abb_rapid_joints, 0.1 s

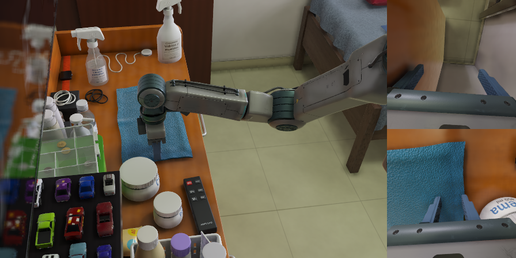R joints 20 35 83 33 -104 -6, 557 -509 812, 0 0 -100, -4 100 0, 40. L joints 25 0 89 0 -114 0, 600 239 817, 0 0 -100, 0 100 0, 110. Torso joints 761. Camera 577 367 1697, -10 -73 -68, -99 14 1
T_ROB_R: MoveAbsJ [19.8,34.6,83.4,33.4,-104.3,-6.1], vmax, fine, tool0;
T_ROB_R: g_MoveTo 39.9;
T_ROB_L: MoveAbsJ [24.8,0.0,89.4,0.0,-114.1,0.0], vmax, fine, tool0;
T_ROB_L: g_MoveTo 110.0;
Set_torso [761.4];

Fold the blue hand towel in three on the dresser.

T_ROB_R: MoveAbsJ [19.5,34.5,82.5,33.3,-103.1,-6.5], vmax, fine, tool0;
T_ROB_R: g_MoveTo 32.9;
